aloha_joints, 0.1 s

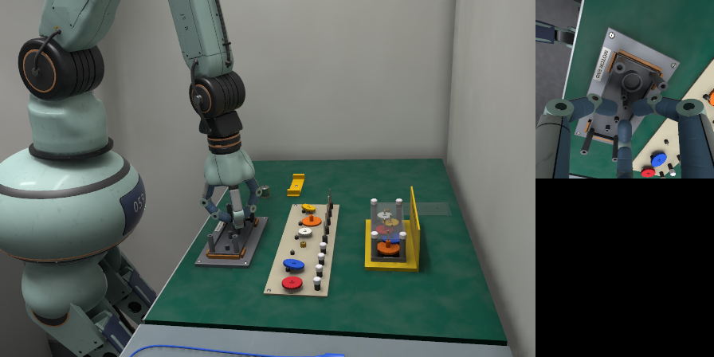R joints 22 29 135 19 9 -25, 303 -127 37, 2 0 -100, 96 -27 2, 20, tips 0 -18 133, 15 9 133, -16 9 133. Torso joints 291. Base. Camera 426 -980 475, -6 92 -38, 100 3 -8
[0.376, 0.501, 2.360, 0.337, 0.155, -0.436, 0.14, 0.000, -0.018, 0.133, 0.015, 0.009, 0.133, -0.016, 0.009, 0.133, 0.291, 0.000, 0.000, 0.000]

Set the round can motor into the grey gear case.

[0.378, 0.449, 2.366, 0.260, 0.202, -0.360, 0.14, 0.000, -0.018, 0.133, 0.015, 0.009, 0.133, -0.016, 0.009, 0.133, 0.291, 0.000, 0.000, 0.000]
